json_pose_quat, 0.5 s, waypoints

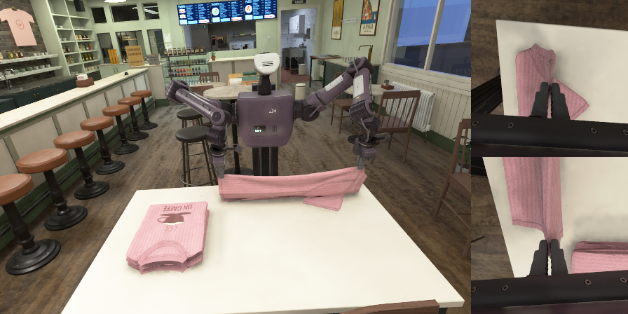R 401 -216 172, -21 -1 -98, 98 7 -21, 4. L 359 411 171, -22 -1 -98, 97 6 -22, 4. Base. Camera 1468 -55 752, -91 -8 -42, -5 100 -7
{"right": {"position": [0.401, -0.216, 0.172], "rotation": [0.072, -0.678, -0.727, 0.077], "gripper": 0.004}, "left": {"position": [0.359, 0.411, 0.171], "rotation": [0.075, -0.680, -0.725, 0.080], "gripper": 0.004}, "base": [0.000, 0.000, 0.000]}

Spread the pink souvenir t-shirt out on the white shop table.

{"right": {"position": [0.430, -0.216, 0.140], "rotation": [0.082, -0.677, -0.726, 0.086], "gripper": 0.000}, "left": {"position": [0.387, 0.412, 0.139], "rotation": [0.084, -0.678, -0.725, 0.086], "gripper": 0.003}}
